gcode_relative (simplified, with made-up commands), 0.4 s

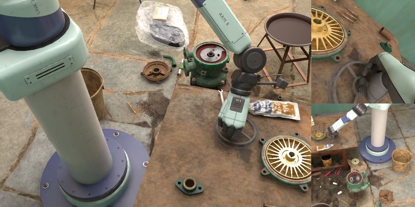R 397 -343 413, 0 0 -100, -84 -54 0, 0, tips 18 37 106, 19 55 108, 7 44 67, -10 41 60, -21 41 54. Camera -54 -648 1187, 32 55 -77, 82 -57 -6

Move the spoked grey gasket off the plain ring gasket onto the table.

G91 G1 X5.4 Y3.3 Z22.1
